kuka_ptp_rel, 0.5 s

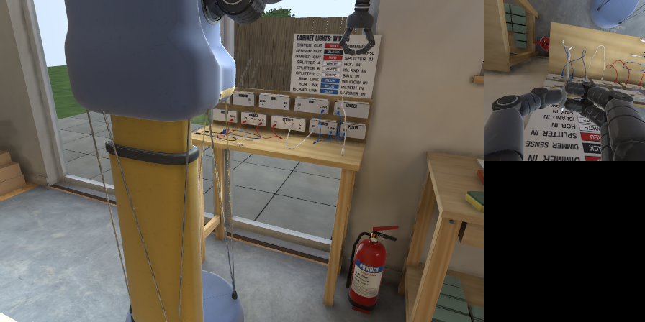R joints -14 119 12 117 -67 20 37, 614 -565 1301, 12 2 -99, -5 100 2, 2, tips 0 -14 158, 15 10 160, -15 11 160. Torso joints 878. Camera -963 -661 1377, 86 35 -37, 38 -93 1

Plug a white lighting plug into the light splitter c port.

PTP_REL {A1 -1.60, A2 1.05, A3 0.96, A4 -1.14, A5 0.79, A6 0.59, A7 0.08}
GRIP(0.0)
